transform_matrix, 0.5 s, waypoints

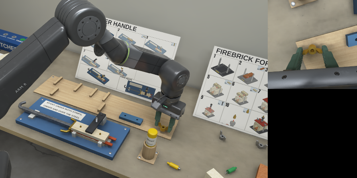R 231 -655 42, 0 1 -100, 72 69 0, 42. Base. Camera -494 -298 772, 77 -24 -59, -23 -97 10
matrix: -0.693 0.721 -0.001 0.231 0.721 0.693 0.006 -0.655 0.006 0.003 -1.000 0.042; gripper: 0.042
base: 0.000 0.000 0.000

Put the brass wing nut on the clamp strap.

matrix: -0.965 0.263 0.001 0.251 0.263 0.965 -0.002 -0.527 -0.002 -0.001 -1.000 0.089; gripper: 0.033
